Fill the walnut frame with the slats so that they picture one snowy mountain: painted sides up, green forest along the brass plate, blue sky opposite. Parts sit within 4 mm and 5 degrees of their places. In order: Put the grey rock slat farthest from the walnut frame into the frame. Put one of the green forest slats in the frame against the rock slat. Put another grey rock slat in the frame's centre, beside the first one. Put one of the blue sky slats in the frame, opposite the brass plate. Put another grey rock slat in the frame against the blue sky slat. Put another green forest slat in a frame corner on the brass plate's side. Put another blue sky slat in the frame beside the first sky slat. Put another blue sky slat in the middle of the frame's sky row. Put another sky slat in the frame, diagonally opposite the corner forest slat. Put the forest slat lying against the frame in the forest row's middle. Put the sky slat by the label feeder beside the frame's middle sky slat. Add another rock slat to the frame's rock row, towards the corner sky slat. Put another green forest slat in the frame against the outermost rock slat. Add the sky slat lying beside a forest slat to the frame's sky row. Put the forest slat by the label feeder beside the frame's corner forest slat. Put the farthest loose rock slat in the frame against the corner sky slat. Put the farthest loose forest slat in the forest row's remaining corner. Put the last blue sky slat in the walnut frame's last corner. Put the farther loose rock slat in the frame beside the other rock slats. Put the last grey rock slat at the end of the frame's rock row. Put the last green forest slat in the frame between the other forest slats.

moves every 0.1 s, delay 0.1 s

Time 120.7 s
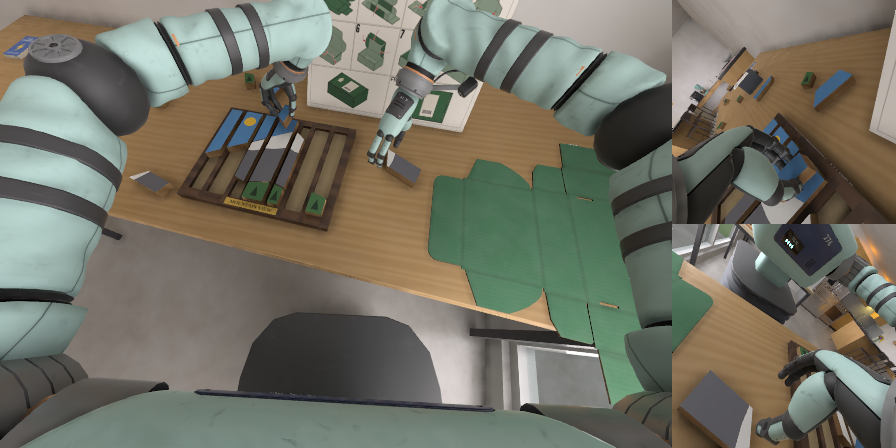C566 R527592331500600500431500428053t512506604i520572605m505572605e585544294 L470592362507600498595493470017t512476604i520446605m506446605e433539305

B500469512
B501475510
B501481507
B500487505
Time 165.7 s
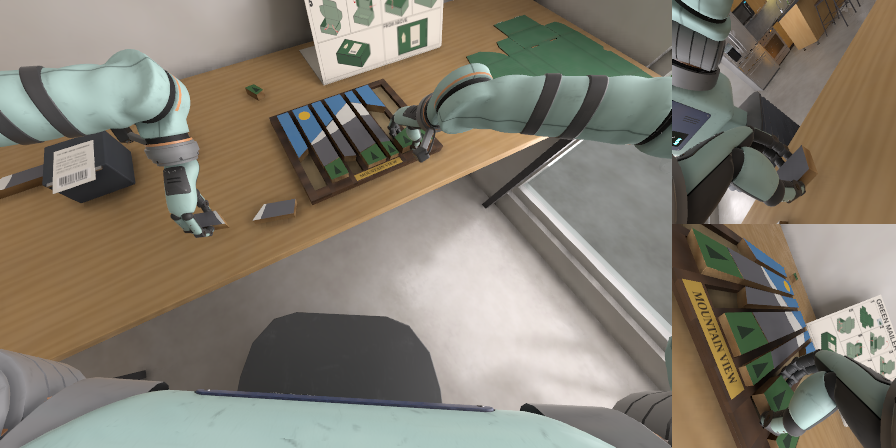C566 R541600347524596517438502579038t513514604i520565605m506566605e606538284 L440592292500600500484500599025t514479605i521442606m505441605e383532274

R501501499498501504500t500512498i499495499m500493499 Lt500483495
R502501498498500503500t500504500i500498500m500498500
R503500496499500502500t501500500i500501500m500501500
Rt501499500i500501500m500501500
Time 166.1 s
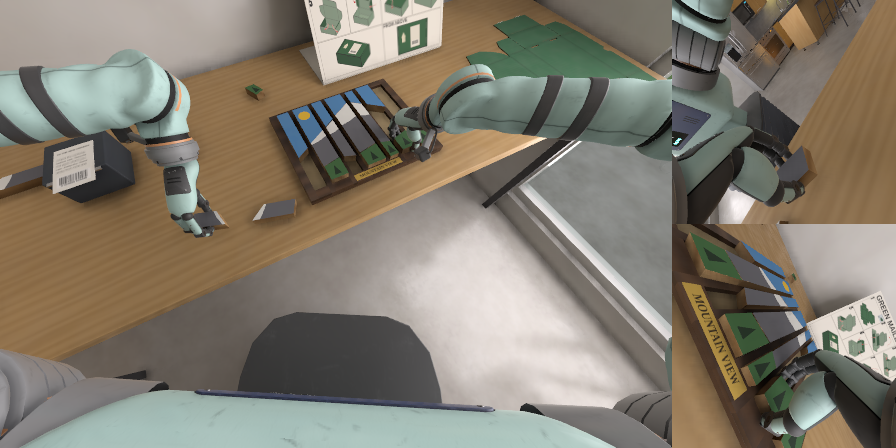C566 R541601347520597514439501579039t512514604i520565605m506566606e607539283 L440592292500600500484500599025t513479605i521442606m505441605e383532274

R501499498t501499500i500502500m500502500
Rt500498500i500502500m500502500
Rt500493500i500506500m500505500
Rt500492500i500505500m500505500
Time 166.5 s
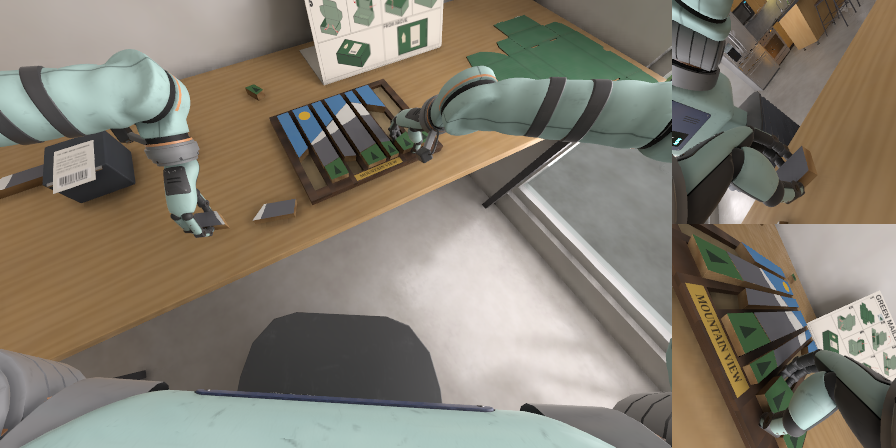C566 R541601346519597514439501579043t513512604i520568605m506569606e608539283 L440592292500600500484500599025t512479605i521442606m505441605e383532274

Rt500492500m500502500
R501497499t500494500 L500498499500498500500
R501487499 L500498499500484500500
R500477499t500501500 L501499499500467500500
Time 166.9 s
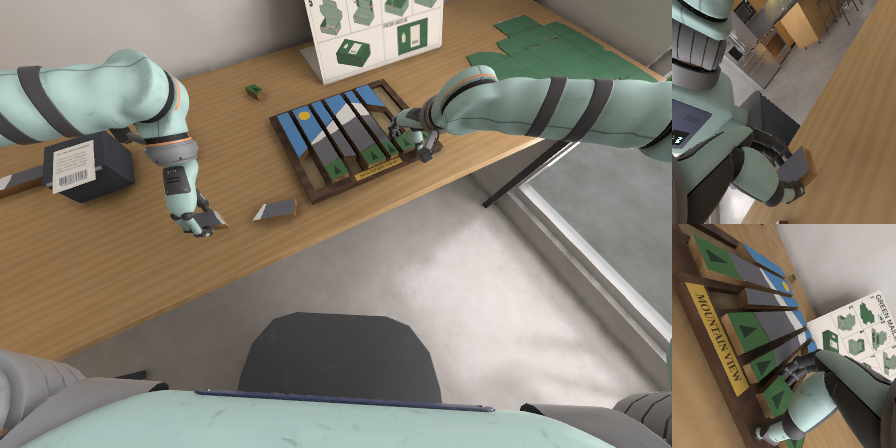C566 R541601346519597514439501579056t512504605i520572605m506572606e608539282 L440592292500600500480500598025t512479605i521442606m505441605e383532274

R499481499t500503500 L500499498500459500500
L499498498500457500500
L500498499500457500500t503483495i498509497
R501499499 L502498501500458500500
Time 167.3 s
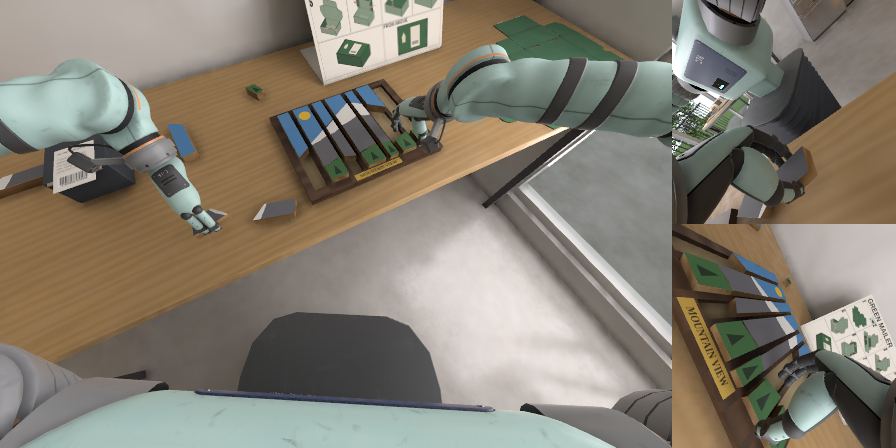C566 R541595346519597514439501579054t513506605i520572605m506572606e608536282 L440592292499600500427500568025t512479605i521442606m505441605e376530263

L508494506501468499500
L515490512501480498500
L524492520501483498500
L531496527501482499500e510505525
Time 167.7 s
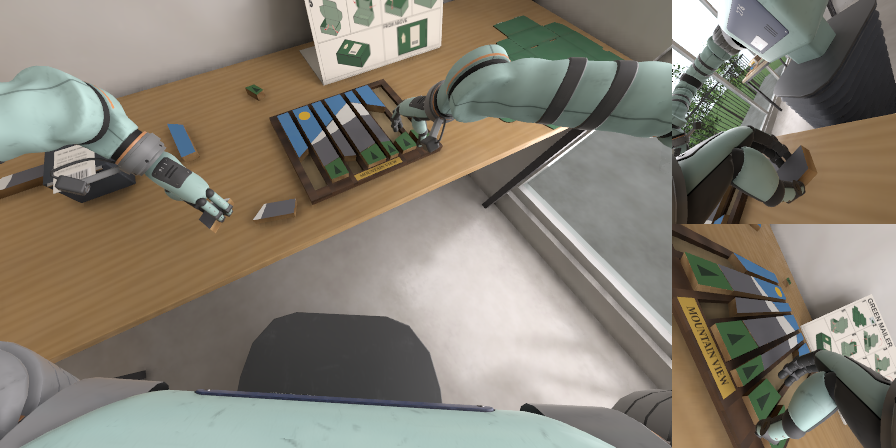C566 R541595346519597514439501579054t513506605i520572605m506572606e608536282 L445590296501600500405501531025t513479605i520441605m505441605e374527256

L536498532501481499500
L539498534501481498500
L541498534501481498500
L541498534501481498500
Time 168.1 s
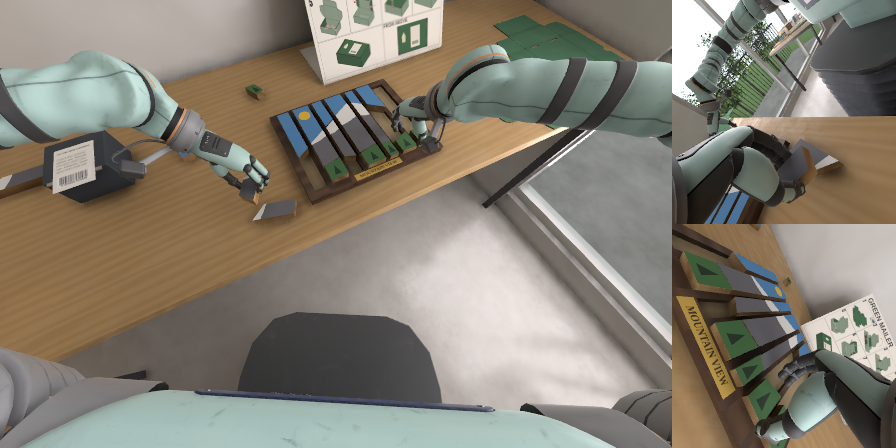C566 R541595346519597514439501579054t513506605i520572605m506572606e608536282 L461590311502600500400502503025t513479605i520441605m505441605e379530268

L541498535502481498500
L540498534502480498500
L534503529501480498500
L527508522501481498500e524499521
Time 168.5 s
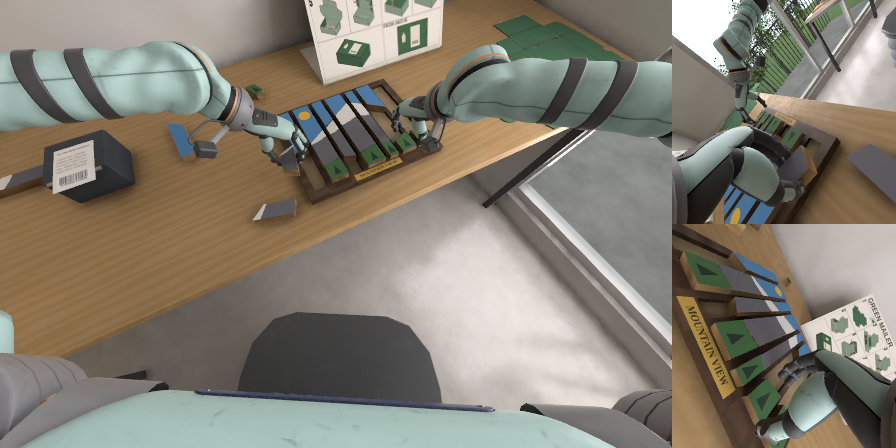C566 R541595346519597514439501579054t513506605i520572605m506572606e608536282 L478590326504600501404504474025t513479605i520441605m505441605e390532283

L518508514501486498500e517499514
L509506507502492499500
L503504502502496499500t500483495
hold
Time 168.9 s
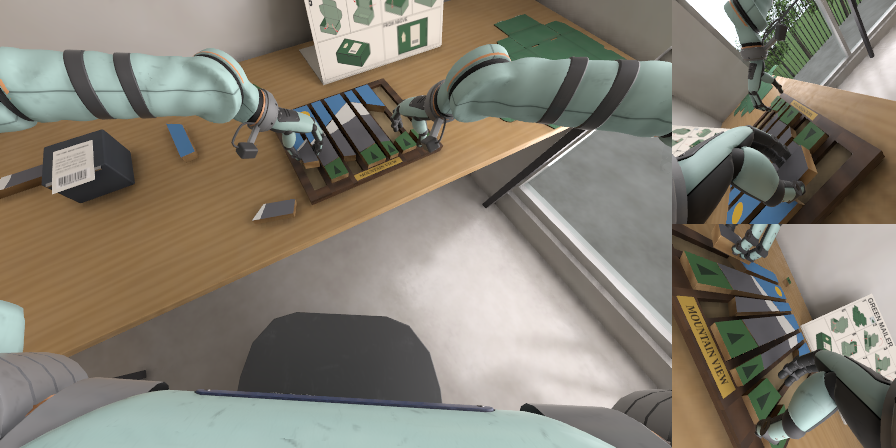C566 R541595346519597514439501579054t513506605i520572605m506572606e608536282 L485594332506600503410506457025t513479605i520441605m505441605e397532289

L500499499
hold
hold
L500503498501500501500
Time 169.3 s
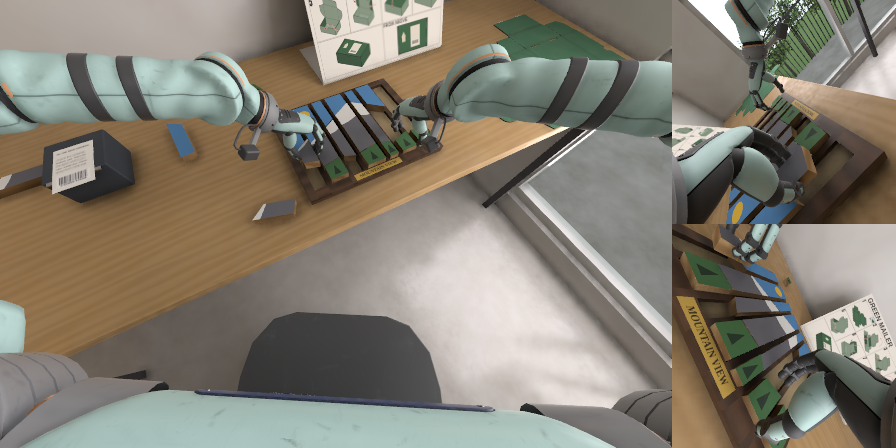C566 R541595346519597514439501579054t513506605i520572605m506572606e608536282 L485594332506600503410507457025t512479605i520442605m505441605e398532289

L500508497501499502500
L500510498
L500509499
L500505499
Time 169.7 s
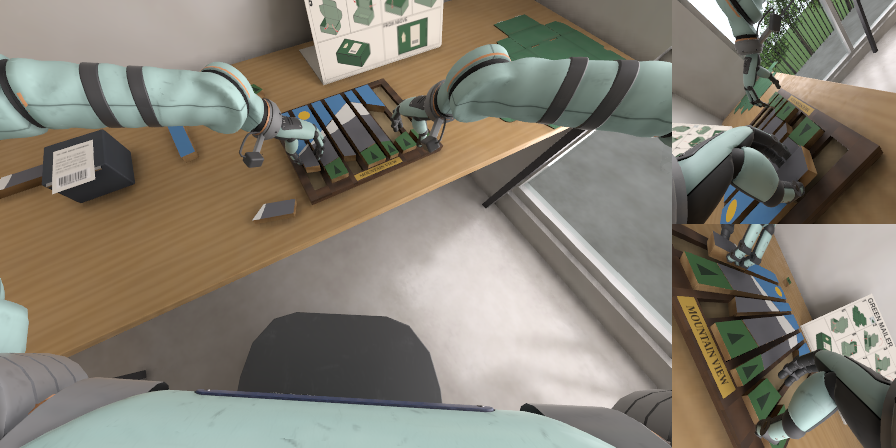C566 R541595346519597514439501579054t513506605i520572605m506572606e608536282 L485598332505600504410506456025t512479605i520442605m505441605e398533290

L500503498
L499501498
L497500497
L498499498499500502500
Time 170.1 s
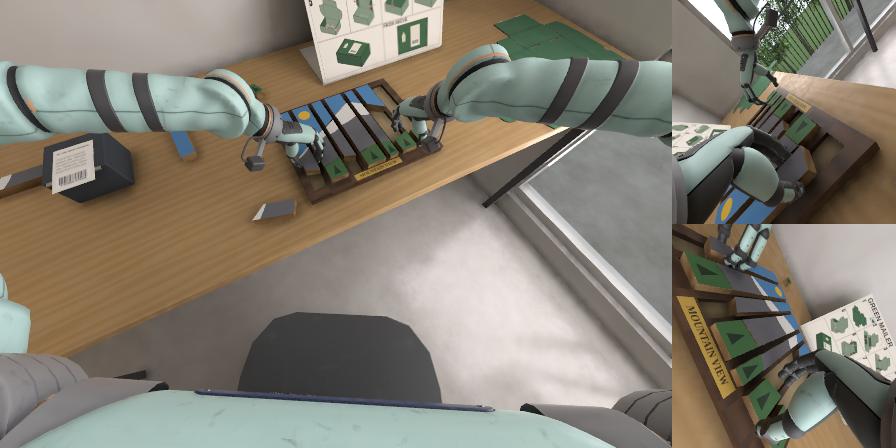C566 R541595346519597514439501579054t513506605i520572605m506572606e608536282 L484600332505600504410506456025t512479605i520442605m505441605e398535290

L501499499498500504500t502486497i499507499m500506498
L500499501498500504500t500495499i500503499m500503499
L499498503499500503500t500501500i500501500m500501500
L499498502500500502500t500501500i500499500m500499500
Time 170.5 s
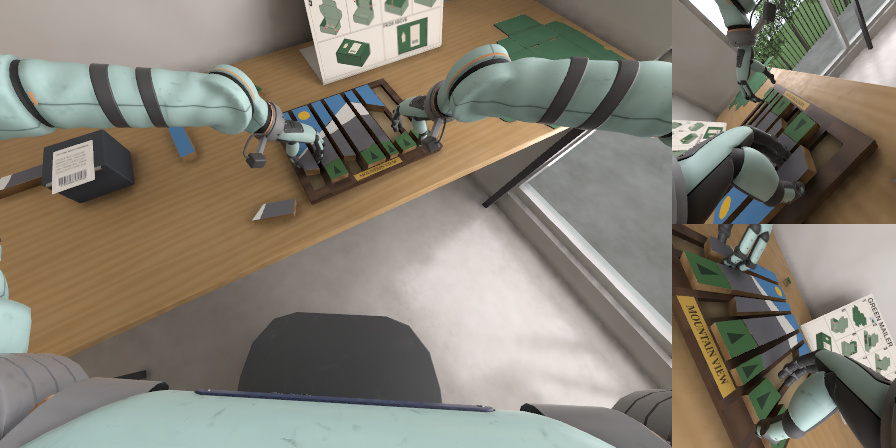C566 R541595346519597514439501579054t513506605i520572605m506572606e608536282 L484600332500600502410501456026t513479605i520441605m505441605e399534291

Lt500502500i500498500m500498500
Lt500502500i500498500m500497500
L500499499t500504500i500496500m500495500
Li500498500
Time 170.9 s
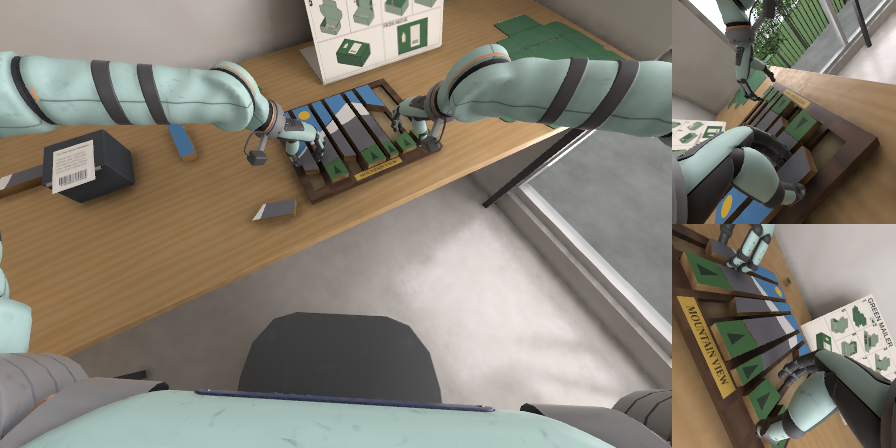C566 R541595346519597514439501579054t513506605i520572605m506572606e608536282 L484600333499600502410500456030t513482605i520439605m505439605e400533291

Lm500495500
hold
R501496499500498500500t500503500i500497500m500496500 Lm500495501
R503487500499494500500t500502500i499499500m500499500 L500498499
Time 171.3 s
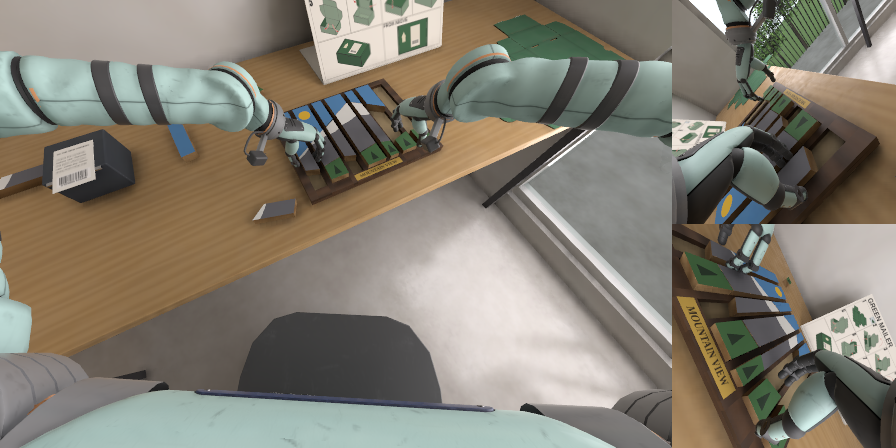C566 R541595346519597514438501579053t513506605i520572605m506572606e608536282 L484600333499600502410500456035t512485605i520437605m505438605e400533291

R506480502497489501500t500508500i499496500m500496499 L499497499m500494501
R509486504496485501500t500501500i500499500m500499500 L500495499
R512494505496483501500t500506500i500496500m500496499 L500491498m499496501
R514498505496482501500t500499500i501500500m499500500 L500483499
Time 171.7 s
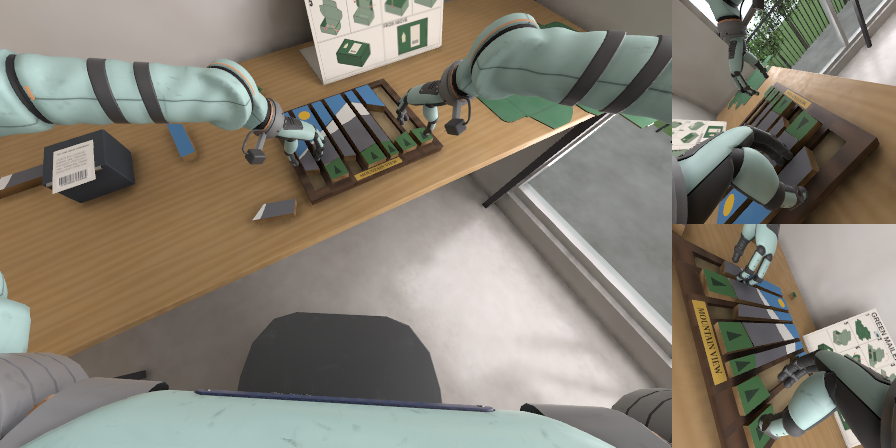C566 R544590347516598513425504566046t513511605i520569605m506569605e610533280 L483598333499600502410500456037t512485605i520437605m505434605e400533291

R514498505496482501500i500499500 L500477498500502500500t500504500i500497500m500497500
R514499505496482501500t500499500m500501500 L495479492500507500500t500503500m501501500
R514499505496482502500 L489485487500511500500m501502499
R514498505495482502500 L484492482499515500500
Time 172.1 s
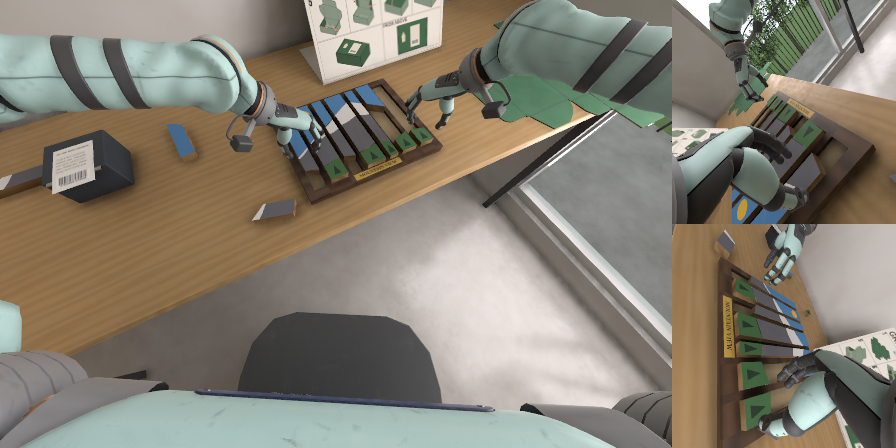C566 R550590350511599510410505543045t513511605i520568605m505568605e611536279 L482590330499600502407500462041t512487605i520435605m505432606e398529289

R514498505495482502500 L480497477499518501500
R514499505496482503500 L478499473499519500500m500501500
R514499505496482503500 L476499471499520500500
R511500504496482503500 L475499471499520500500
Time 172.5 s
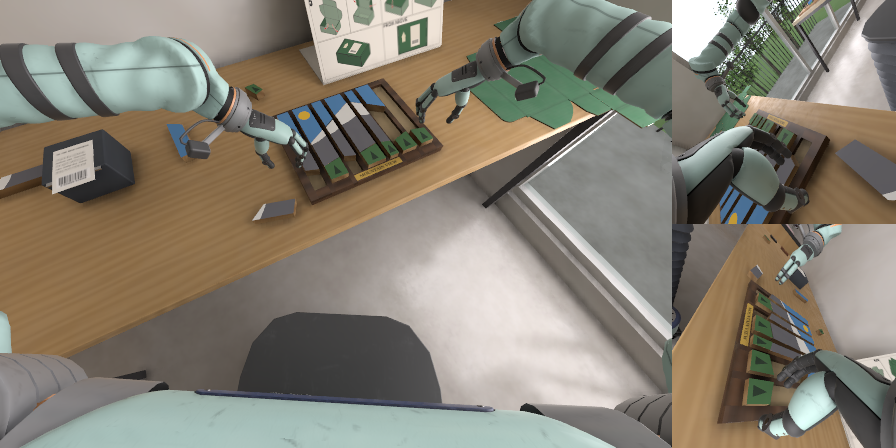C566 R556589352505600506402504520045t513511605i520568605m505568605e608541282 L474589322499600502401499484041t512488605i520434605m506433605e390530282

R508502503496484503500 L475499471499519500500
R505504502497488502500 L475500471499519500500e487498483
R503505500498493500500 L475500471499520501500
L476499471499519501500
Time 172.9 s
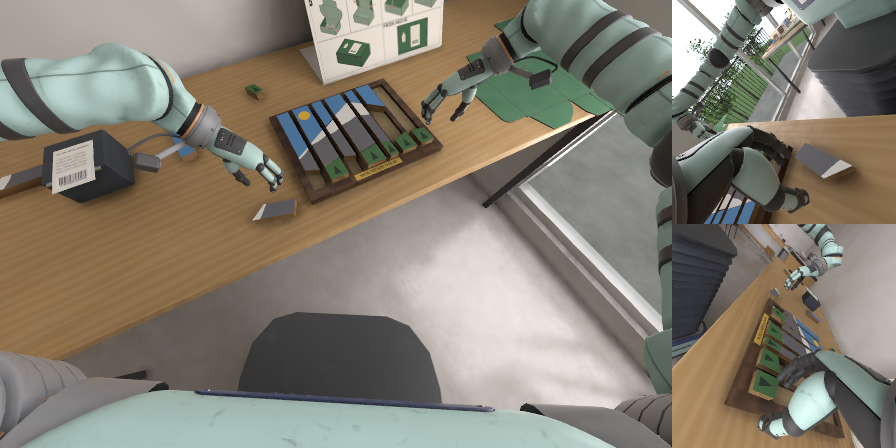C566 R560591354499600500400499494045t513511605i520568605m505568605e601545287 L462589308500600502402499517041t512488605i520434605m505434605e383531273

R500500498 L477499472498519500500
L480501476498520500500
L485503482499518501500
L491505488499513501500
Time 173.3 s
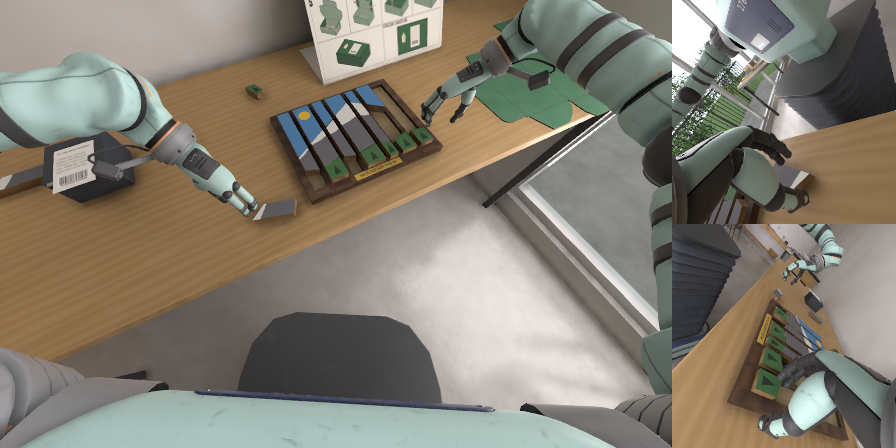C566 R560592354500600500400500494045t513511605i520568605m505568605e600545288 L453590298500600501411500545041t512488605i520434605m505434605e378530266

L495505493499508500500
L498503497
hold
hold
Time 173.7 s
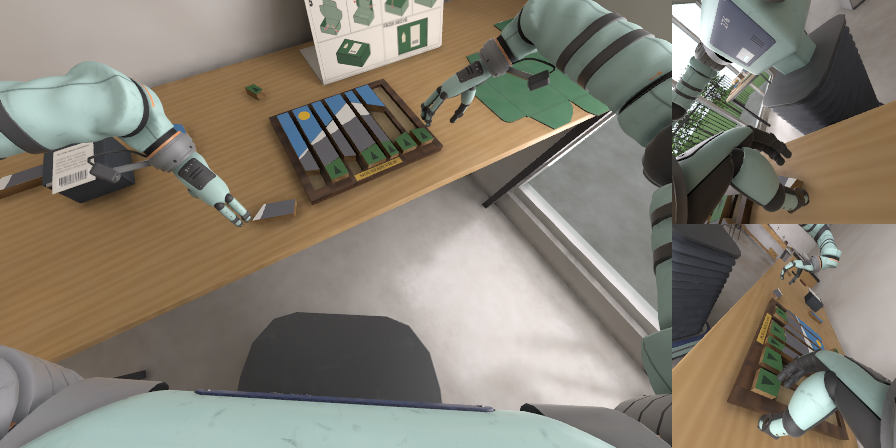C566 R560592354500600500400500494045t513511605i520568605m505568605e600545288 L451592295500600500416500554041t512488605i520434605m505434605e378531266

hold
B500503503
B501512510
B501523520
B501534531
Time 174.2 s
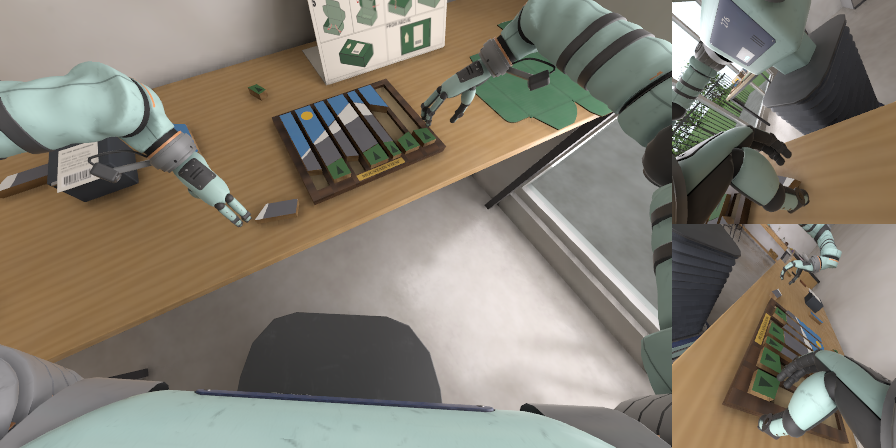C566 R559592354499600500400499494045t513511605i520568605m505568605e598545288 L450592295499600500416499554041t512488605i520434605m505434605e376531266

B501544540
B501552546
B500558552
B500562556
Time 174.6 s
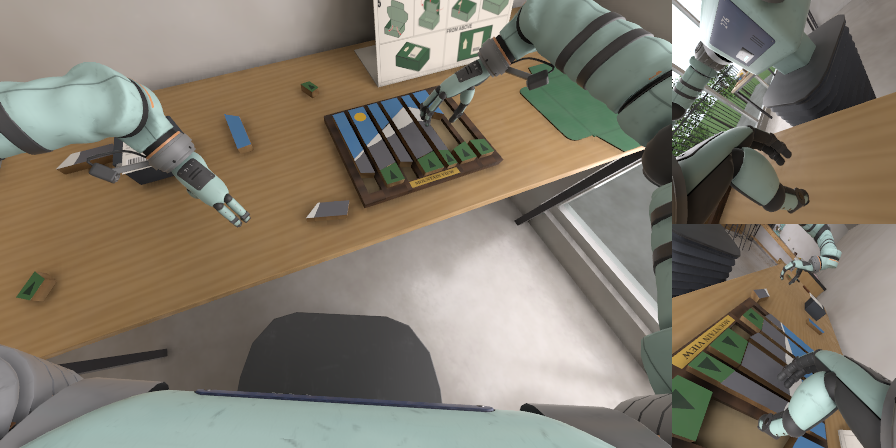C566 R559592354500600500400500494045t513511605i520568605m505568605e599545288 L450592295500600500416500553041t512488605i520434605m505434605e377530265

B500565558
B500565559
B500562557
B501558553
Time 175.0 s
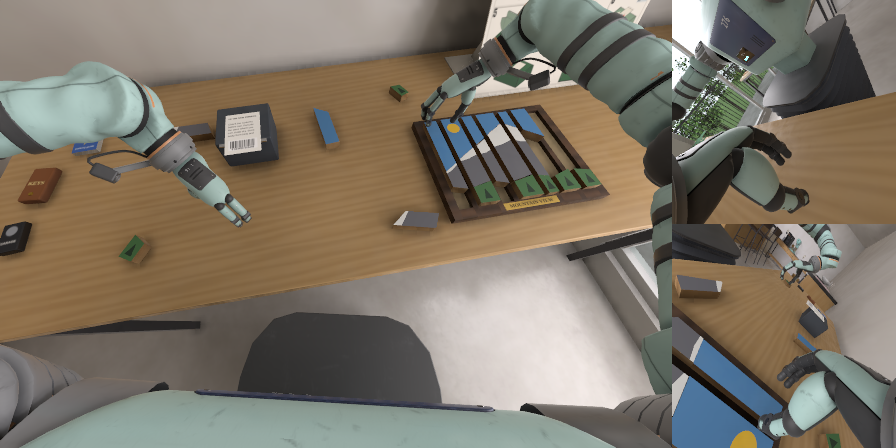C566 R560592354500600500400500494045t513511605i520568605m505568605e600545287 L451592295500600500416500554041t512488605i520434605m505434605e378530265

B501552547
B501544539
B501534531
B501524521
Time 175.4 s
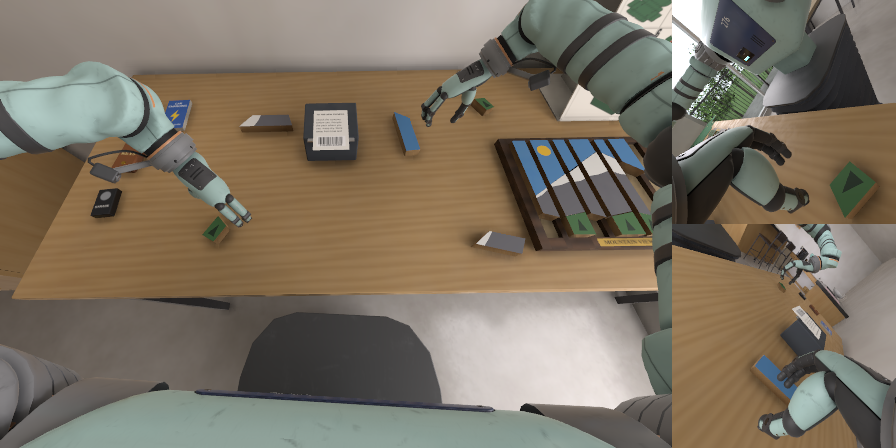C566 R561592354501600500400501494045t513511605i520568605m505568605e602545287 L452592295501600500416500554041t512488605i520434605m505434605e379530266

B500512511
hold
hold
hold
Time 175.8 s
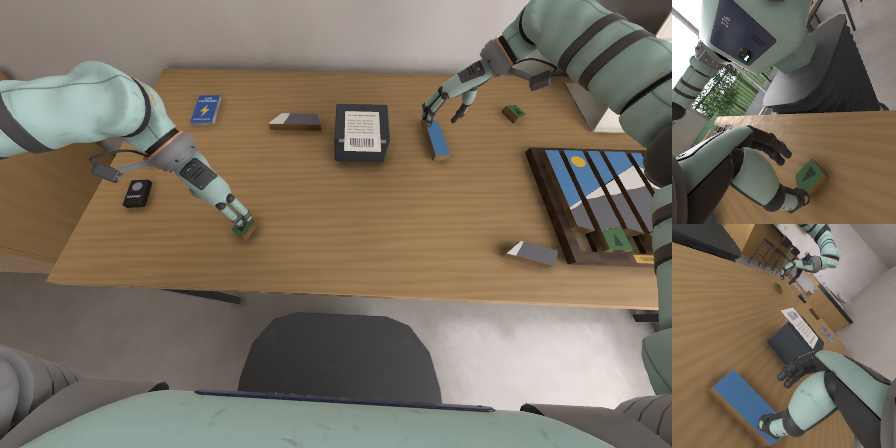C566 R561592354500600500400500494045t513511605i520568605m505568605e601545288 L452592295500600500416500554041t512488605i520434605m505434605e379531266

hold
hold
hold
hold
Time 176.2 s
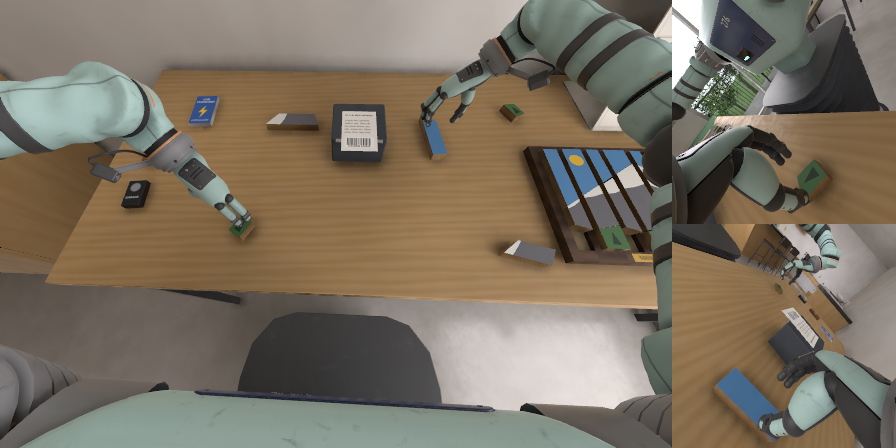C566 R560592354500600500400500494045t513511605i520568605m505568605e600545288 L451592295500600500416500554041t512488605i520434605m505434605e378531266

R501501498 L501500498
R501511497e497513501 L501511497
R502521497e497519500 L501521496
R502521498 L501521497500499500500
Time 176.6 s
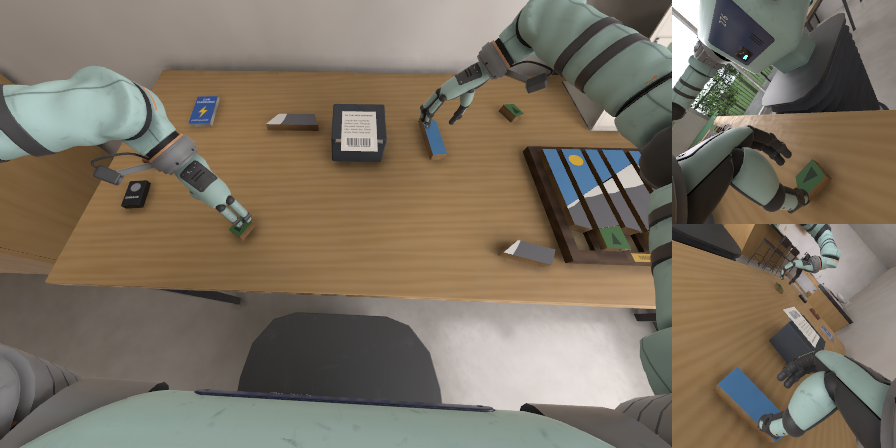C566 R560595354500600500400500494045t513511605i520568605m505568605e600548288 L451594295500600500416500554041t512488605i520434605m505434605e378532266

R500516498t500503500i500497500m500498500 L501516498t500497500i500503500m500503500
R500511498t500508500i500492500m500492500 L500511498t500491500i500508500m500508500
R500507498t500512500i500488500m500488500 L500507499t500487500i500512500m500512500
R500503498t500505500i500495500m500494500 L501503499t500496499i500502500m500501500
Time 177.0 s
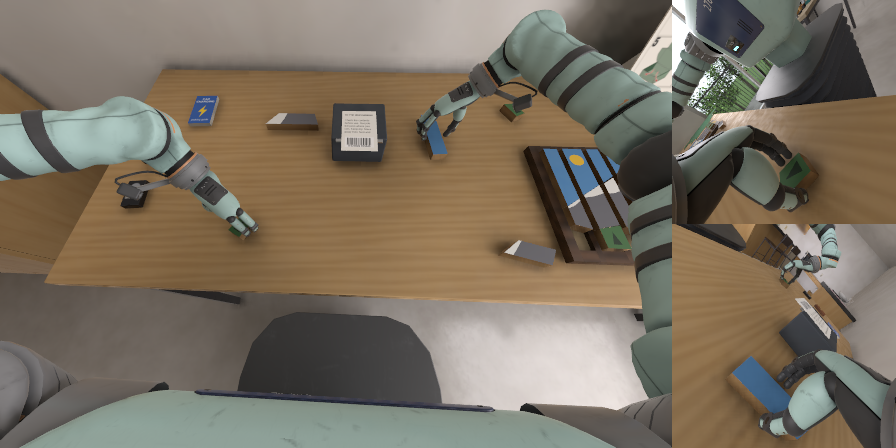C566 R560603354500600500400500494040t513513605i520565605m505566605e600552287 L451602294500600500415500553035t512485605i520437605m505437605e378535267

Rt500504499m500499499 Lt501492498i499503499m500503499
Rt501511498i499496499m500498499 L500500499t501485496i499505498m500505497
Rt502517496i499493498m500495498 Lt502484496i499508498m499508497
Rt501515496 Lt501484496i499508498m499508498
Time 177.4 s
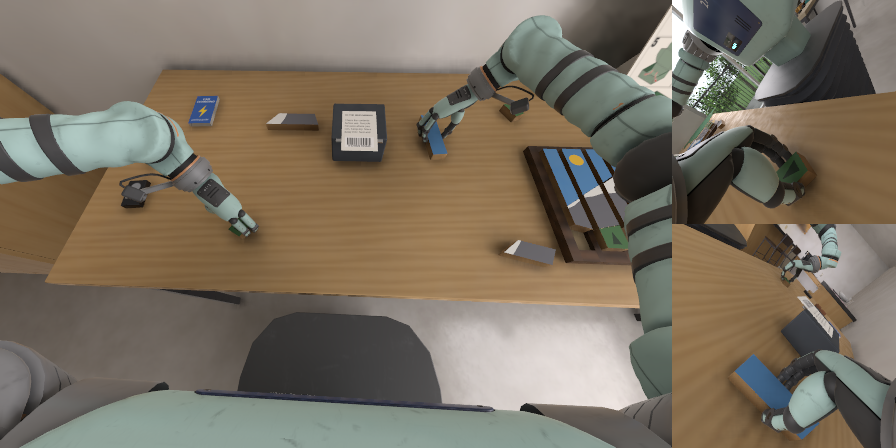C566 R561604354500600500400500494031t513518605i520561606m506561605e600553287 L451604294500600500415500553026t513480604i520441605m506441605e378536268

Rt501516496i499491498m499492498 Li499508498
Ri499490498
hold
Rm500492498
R499499498
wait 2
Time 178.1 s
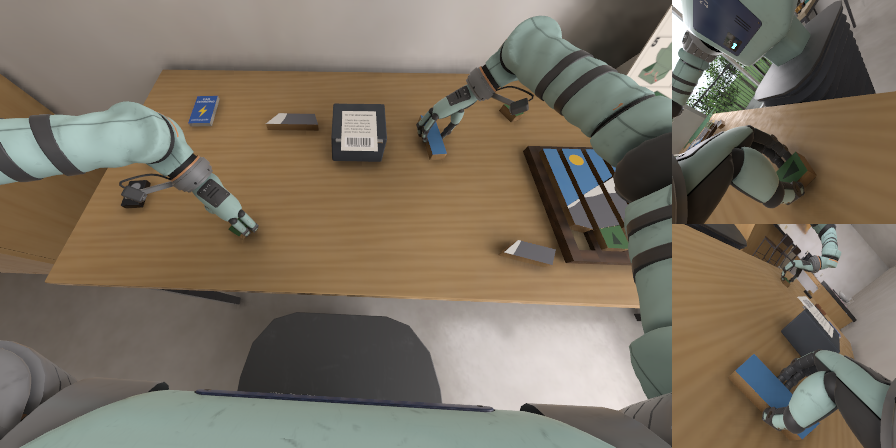C566 R560604353500600500400500494029t512519604i520560605m505560605e600553287 L451604294500600500415500553025t512479604i520442605m505441605e378536268

hold
R500481499 L500481499
R500465499 L501465500500499500500
R497464501500505500500 L507465500500495501500
R494472503500511500500 L514473502500489501500
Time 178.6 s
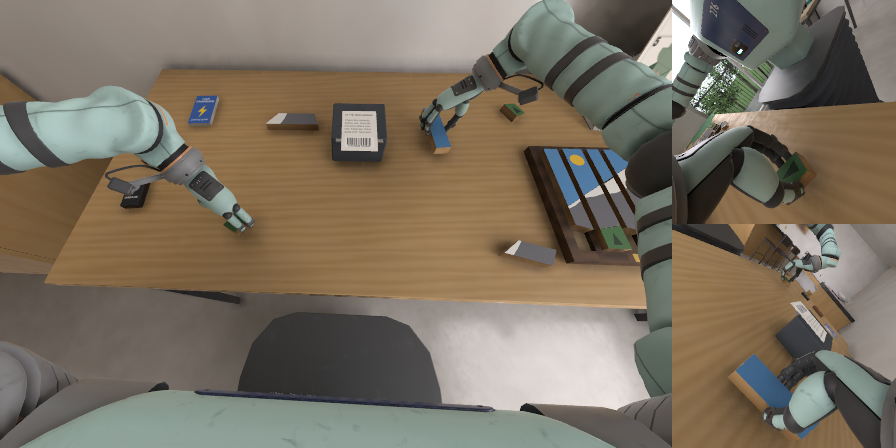C566 R560597353500600500400500494029t512519604i520560605m505560605e601549287 L451596294500600500415500552025t512479604i520442605m505441605e377532266

R491484507500514500500 L520484505499484501500
R488494510500516501500 L526494506499482501500
R486498512501518501500 L530499508500482500500
R485498513501518500500 L532499508500481500500e514500520
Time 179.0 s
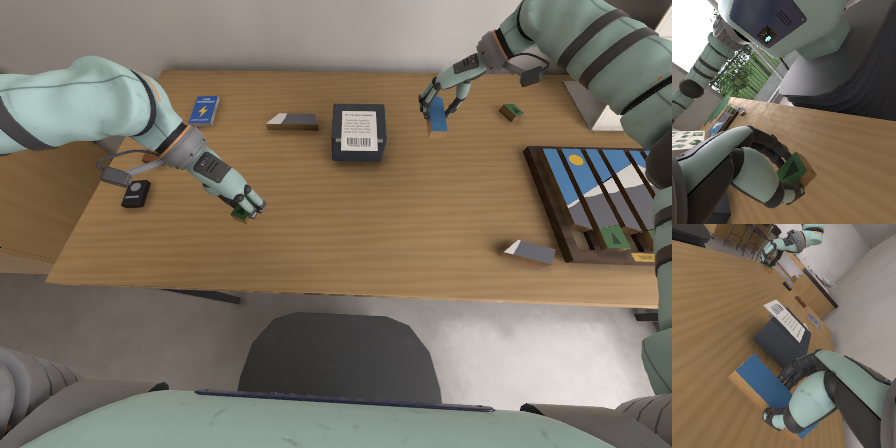C566 R556589357500600499401500514029t512519604i520560605m505560605e601546287 L460589297498600499406498533025t512479604i520442605m505441605e380530269

R485498512501518500500 L533498507500481501500e517497522
R485498511501518500500 L533498508501481501500e519498523
R485498512501518500500e491494506 L533498508501481501500e521497523
R486499512500518500500e490494506 L533499508501481501500
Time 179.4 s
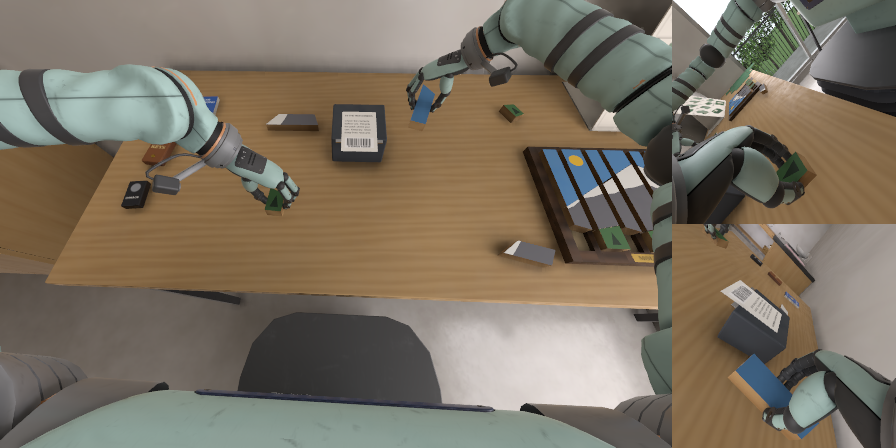C566 R550589363500600500409500541029t512519604i520560605m505560605e600545288 L474589301496600498400496505025t512479604i520442605m505441605e386530278

R488498510500518500500e491494505 L533499508501481501500
R490499507501517500500e494494503 L532499507501481501500
R494498504501512500500 L527500506502481501500
R497498501501507500500 L521502505502482501500
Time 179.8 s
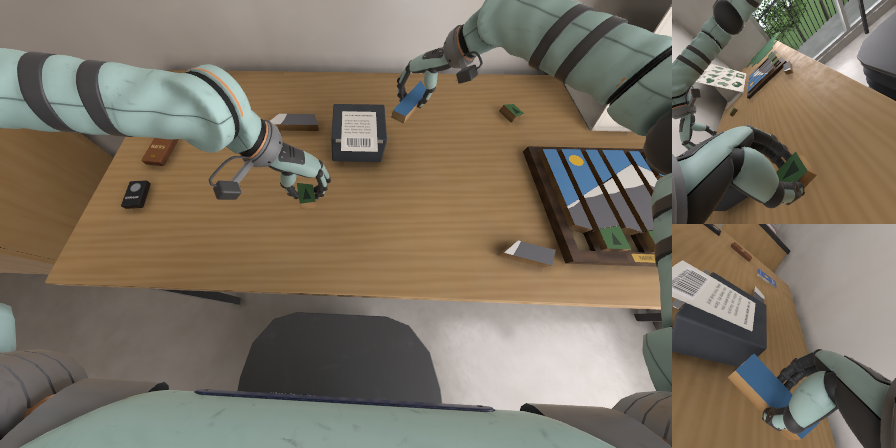C566 R544590368500600500423501564029t512519604i520560605m505560605e597541290 L488590304494600497403494476025t512479604i520442605m505441605e398527288

R498498500 L514504503501486500500
R499498499500501500500 L508505501501492500500
L502503500501497500500
L500500499
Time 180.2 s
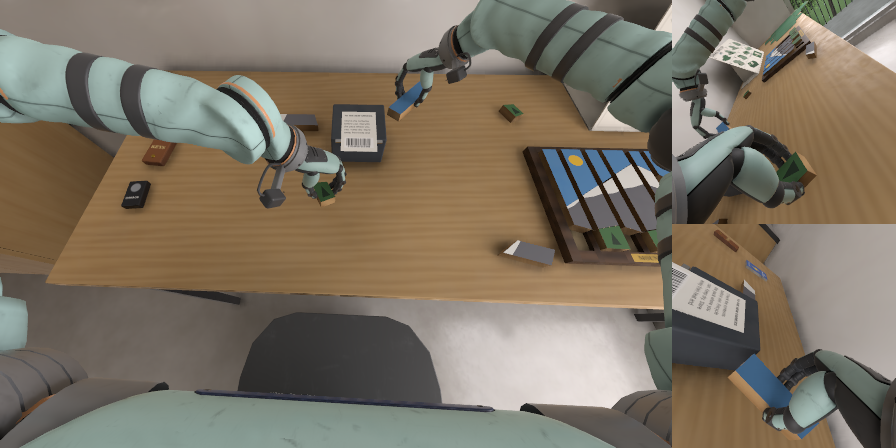C566 R543590369500600500427500569029t512519604i520560605m505560605e596540290 L495592306494600497410493457025t512479604i520442605m505441605e405527293

hold
hold
hold
hold
L499499499
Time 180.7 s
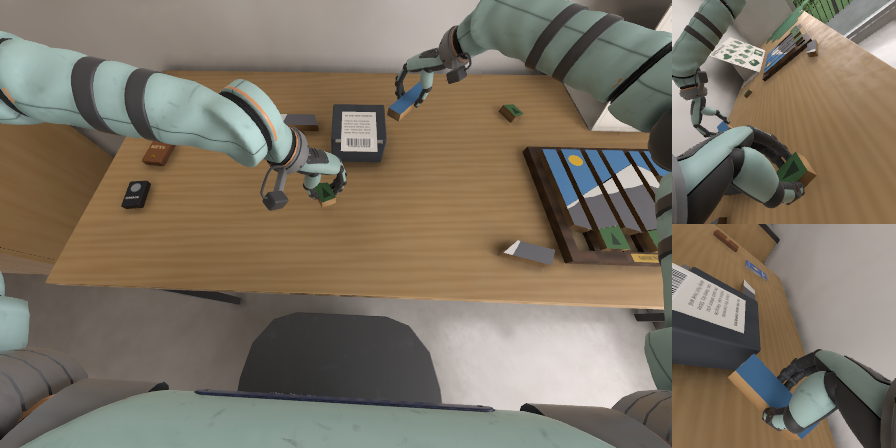C566 R543590369500600500427500569029t512519604i520560605m505560605e596540290 L495592307494600497410493456025t512479604i520442605m505441605e405527293

hold
hold
hold
B500496496
B499483484
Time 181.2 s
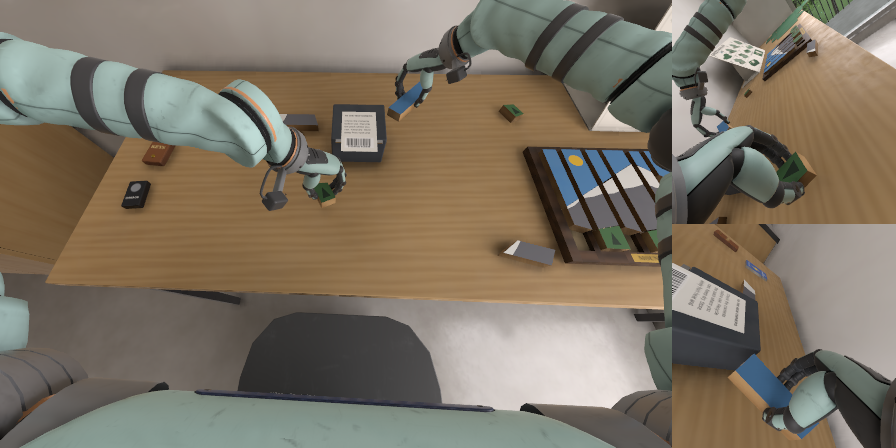C566 R543590369500600500427500569029t512519604i520560605m505560605e596540290 L495592307494600497410493456025t512479604i520442605m505441605e405527293

B498469471
B497461463
L507498498 B497462463
B498472473
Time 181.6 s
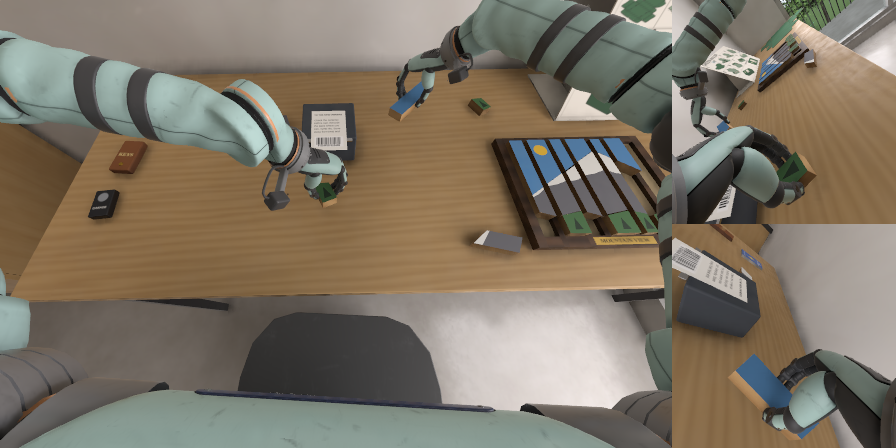C566 R544590369500600500427500569029t512519604i520560605m505560605e598540289 L496592306494600497410494456025t512479604i520442605m505441605e407527293

B499486487
B501490490
B504481482
B506468470
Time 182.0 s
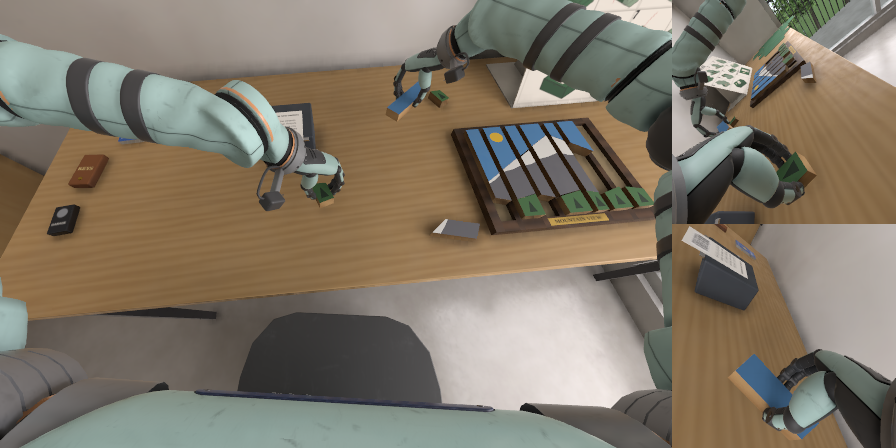C566 R542590369500600500427500569029t512519604i520560605m505560605e596540291 L494592307494600497410494456025t512479604i520442605m505441605e404528293

L512499500500500502500 B507456458
R512500499 B508447450
B509442445
Lt500485496m500508497 B509440443
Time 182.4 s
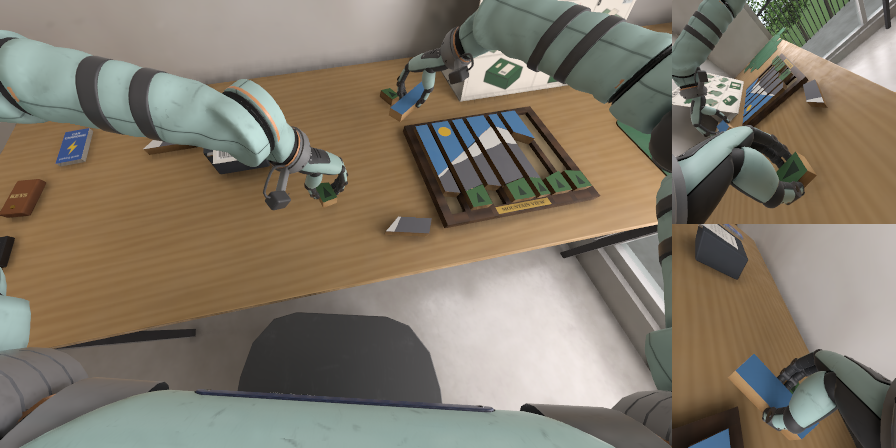C566 R544590369500600500427500569029t512519604i520560605m505560605e597540289 L495592306493600497410493456025t512479604i520442605m505441605e406527293

B509442444
L499498498 B508446448
B507453455
B506464465
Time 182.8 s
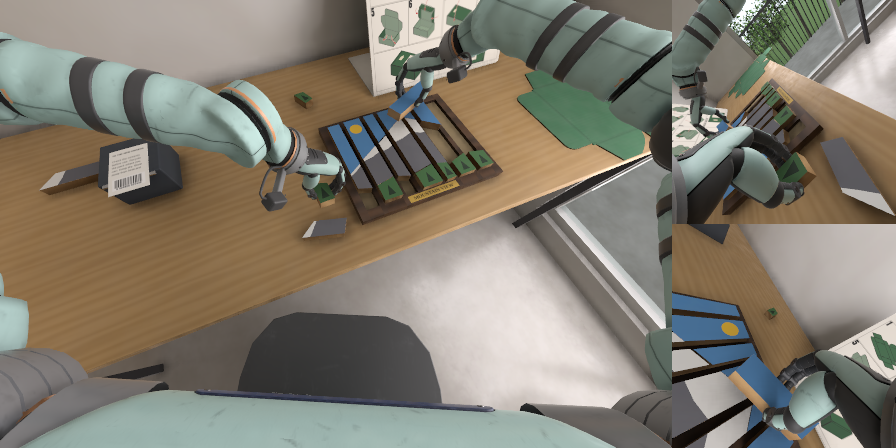C566 R543590369500600500427500569029t512519604i520560605m505560605e596540289 L494592306494600497410493456025t512479604i520442605m505442605e404527293

B504476477
B502489490
hold
hold
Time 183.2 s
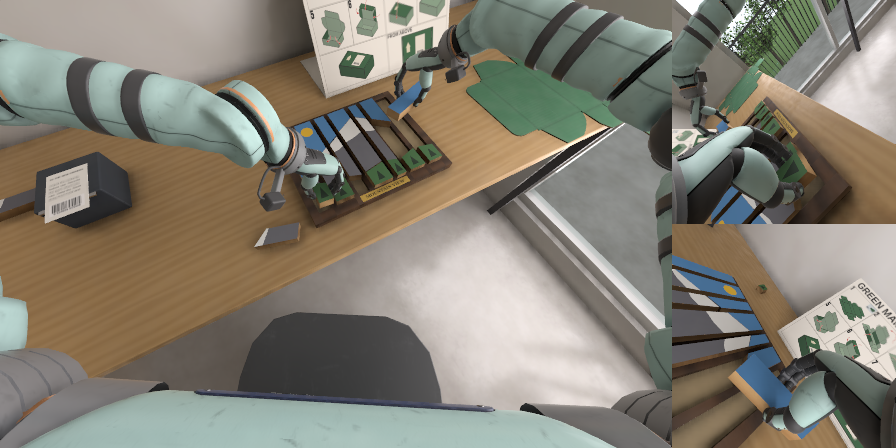C566 R542590369500600500427500569029t512519604i520560605m505560605e594540290 L493592306493600497410493456025t512479604i520442605m505442605e402527293

hold
hold
hold
hold
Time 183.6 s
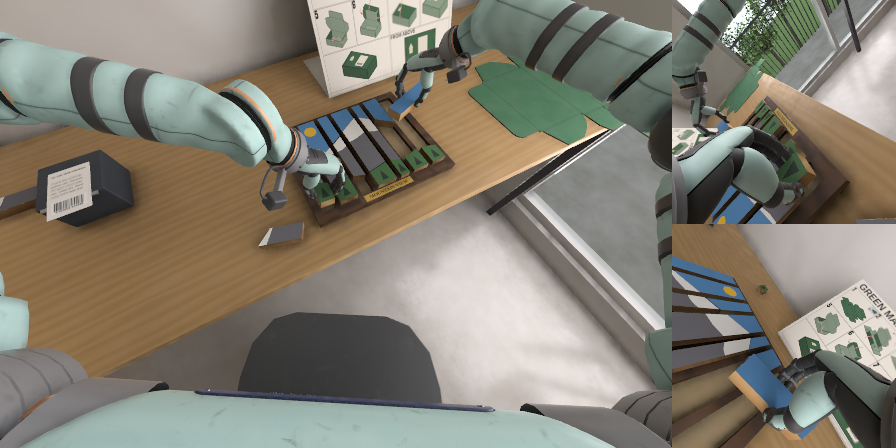C566 R544590369500600500427500569029t512519604i520560605m505560605e597540290 L495592307494600497410493456025t511479604i520442605m505442605e406527293

hold
L498505499500498500500
L499511500500497500500
L500511500
